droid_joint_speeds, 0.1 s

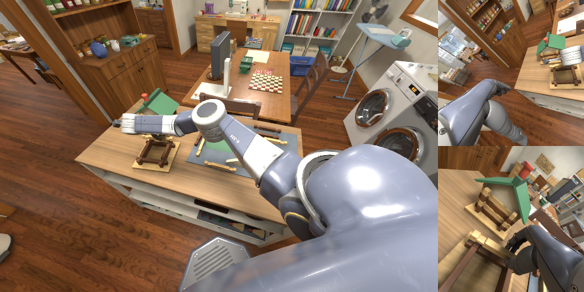R joints -12 82 -105 31 56 -72 92, 685 -11 94, 5 -3 -100, 81 -59 6, 11, tips 14 33 124, 23 59 125, 6 60 126, -10 43 56, -22 42 51. L joints 61 94 -41 97 78 -107 30, 465 306 427, 0 0 -100, -100 0 0, 96, tips 15 12 123, 21 -106 124, 4 -106 125, -13 -107 122, -28 -104 102. Torso joints 631. Base. Head -28 51. Camera 101 -34 646, 55 -30 -78, -47 -88 0

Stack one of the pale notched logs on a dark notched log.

[-0.07, -0.03, 0.03, -0.13, 0.03, -0.01, -0.03, 1.00, 0.000, 0.000, 0.000, 0.000, 0.000, 0.000, 0.000, 0.000, 0.000, 0.000, 0.000, 0.000, 0.000, 0.000, 0.000, 0.00, 0.00, 0.00, 0.00, 0.00, 0.00, -0.01, 0.00, 0.000, 0.000, 0.000, 0.000, 0.000, 0.000, 0.000, 0.000, 0.000, 0.000, 0.000, 0.000, 0.000, 0.000, 0.000, 0.000, 0.000, 0.000, 0.00, 0.00, 0.00]
